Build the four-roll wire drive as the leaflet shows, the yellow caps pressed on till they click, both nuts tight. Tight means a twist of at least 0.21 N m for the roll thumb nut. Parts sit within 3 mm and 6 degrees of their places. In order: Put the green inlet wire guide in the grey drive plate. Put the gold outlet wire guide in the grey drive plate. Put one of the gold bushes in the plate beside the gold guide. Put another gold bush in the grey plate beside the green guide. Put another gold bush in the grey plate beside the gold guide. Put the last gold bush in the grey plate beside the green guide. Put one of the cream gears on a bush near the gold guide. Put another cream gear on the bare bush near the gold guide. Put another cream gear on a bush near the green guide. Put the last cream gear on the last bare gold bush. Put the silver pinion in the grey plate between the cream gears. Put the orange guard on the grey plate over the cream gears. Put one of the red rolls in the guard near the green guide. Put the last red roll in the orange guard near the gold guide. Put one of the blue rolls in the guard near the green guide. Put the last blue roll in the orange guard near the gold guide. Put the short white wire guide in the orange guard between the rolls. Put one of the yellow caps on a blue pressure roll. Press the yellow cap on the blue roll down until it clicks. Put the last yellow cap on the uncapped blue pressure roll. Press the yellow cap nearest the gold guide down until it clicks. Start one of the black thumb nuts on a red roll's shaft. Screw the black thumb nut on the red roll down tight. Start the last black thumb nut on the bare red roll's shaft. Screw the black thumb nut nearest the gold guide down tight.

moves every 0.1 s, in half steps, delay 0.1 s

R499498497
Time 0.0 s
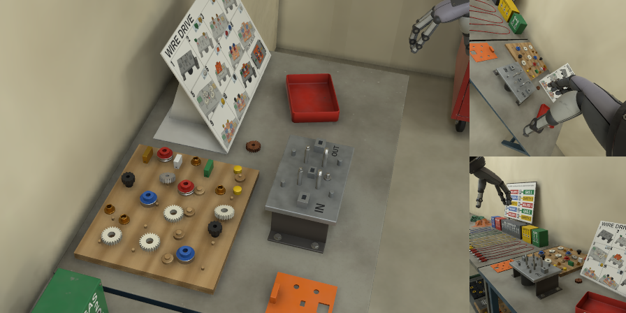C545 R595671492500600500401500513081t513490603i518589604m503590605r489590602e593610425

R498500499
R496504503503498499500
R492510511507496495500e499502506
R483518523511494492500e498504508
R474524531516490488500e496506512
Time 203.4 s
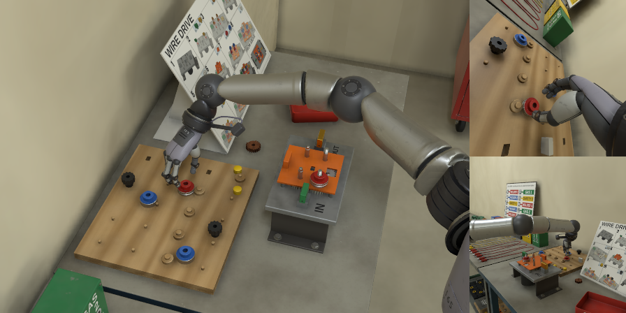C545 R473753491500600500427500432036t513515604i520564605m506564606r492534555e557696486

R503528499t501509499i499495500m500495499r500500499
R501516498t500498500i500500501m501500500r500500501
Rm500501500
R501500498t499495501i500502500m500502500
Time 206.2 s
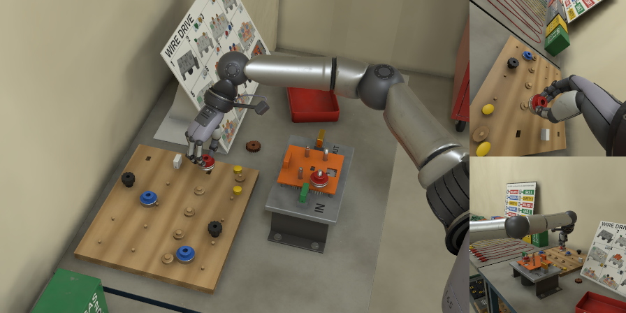C545 R487738491499600500430500429016t513525604i520554605m505553604r492535547e574696495

R618454500499488497500e583580515
R620460501499488497500
R623462503501488498500
R625468504501488498500
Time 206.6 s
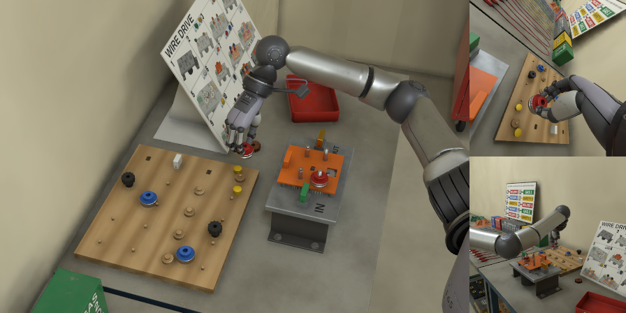C545 R508730492499600500435499424016t513525604i520554605m505553604r492536547e590710498

R625474504501486498500
R624480501499486497500e567548486
R622486502499486497500e576528486
R611490501499488497500e579508488
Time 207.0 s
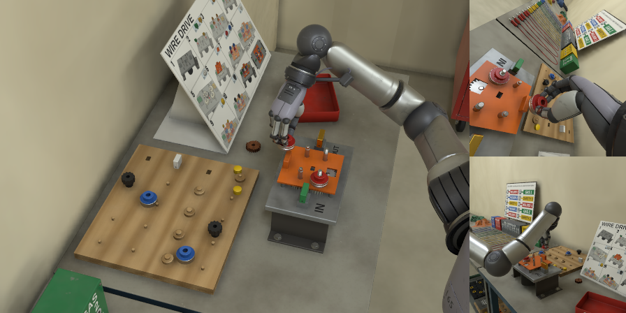C545 R530725492499600500441499419016t513525604i520554605m505553604r492536547e601721497

R592494502501490498500e575498488
R564504500e559494488
R537512499e541496491
R515512497499498497500e523498494
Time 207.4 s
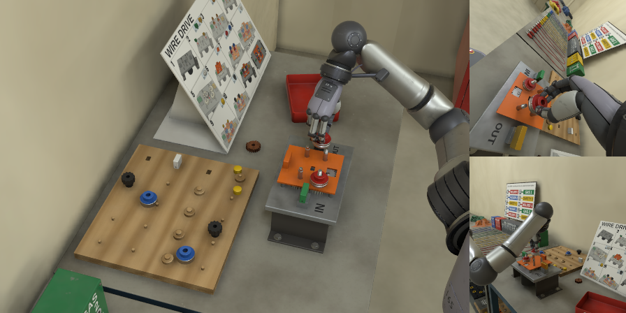C545 R547725493499600500446500416016t513525604i520554605m505553604r492536547e614723494

hold
hold
hold
hold
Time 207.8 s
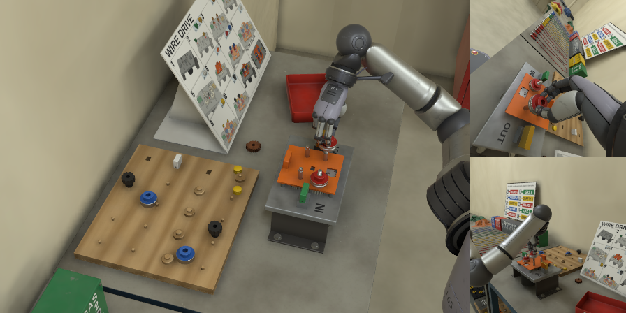C545 R549726493500600500446500416016t513525604i520554605m505553604r492536547e617722493

hold
R498498499
hold
R496500498
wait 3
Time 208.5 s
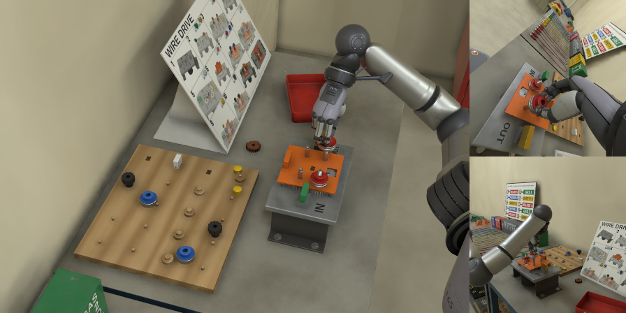C545 R549727493500600500446500416016t513525604i520554605m505553604r492536547e617722494

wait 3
R501506498497500501500
R503516499e514498496
R502524501e521492495
R500524500e518490496
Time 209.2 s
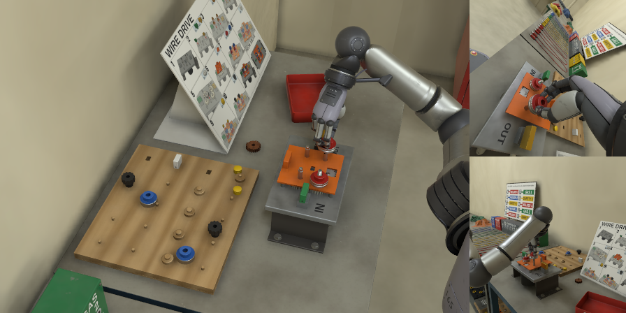C545 R549728493500600499446499416016t513525604i520554605m505553604r492536547e618723493

R499518497
R499512497
R499506497
R499504497
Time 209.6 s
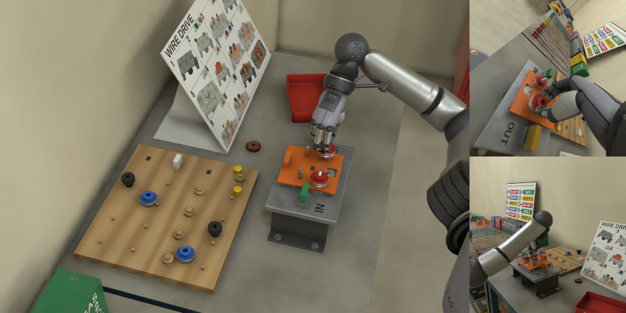C545 R549732493500600499446499416016t513525604i520554605m505553604r492536547e620722493

hold
Rt501515495m500495498
hold
hold
